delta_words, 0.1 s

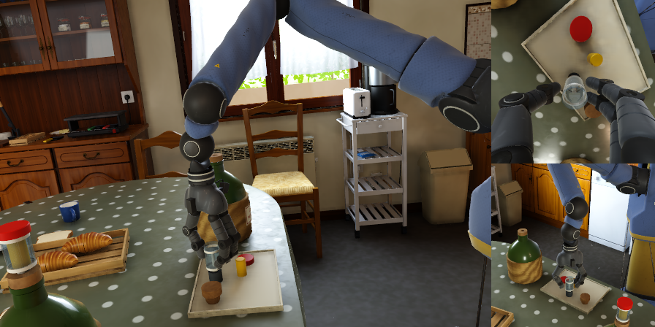R -123 440 881, 0 100 1, 79 0 -62, 43, tips 0 -34 176, 15 32 178, -15 33 178. Camera 518, -3 25 97, 100 10 0

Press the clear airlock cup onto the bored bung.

R down 1 tipaway 0 close 7t500504500i500496500m500496500
